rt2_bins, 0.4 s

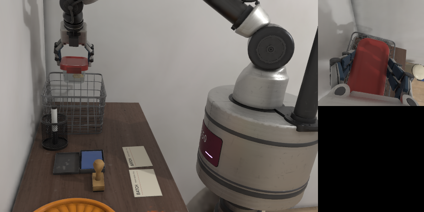R 557 -416 236, 0 -50 -87, -100 -1 0, 97. Camera 525 728 509, -25 -90 -36, -97 23 10

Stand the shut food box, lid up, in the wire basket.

0 128 128 111 128 128 128 70
